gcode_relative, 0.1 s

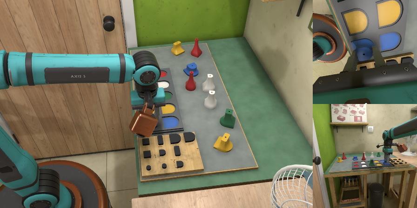R 525 69 58, 1 0 -100, 100 2 1, 39. Base. Camera 520 -623 823, 3 70 -71, 100 -8 -4

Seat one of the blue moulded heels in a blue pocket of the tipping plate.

G91 G1 X0.0 Y0.0 Z0.0 A0.0 B0.0 C0.0 S57.7
